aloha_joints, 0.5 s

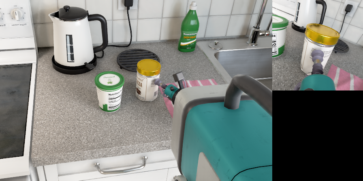R joints -14 51 44 106 -142 12 -6, 419 -521 90, 96 -29 -1, -25 -84 47, 40. Torso joints 437. Camera 40 244 685, 41 -69 -60, -84 -54 5
[-0.239, 0.885, 0.768, 1.851, -2.484, 0.206, -0.112, 1.00, 0.437]

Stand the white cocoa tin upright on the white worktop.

[-0.556, 1.020, 1.167, 1.989, -2.117, 0.644, -0.177, 1.00, 0.437]
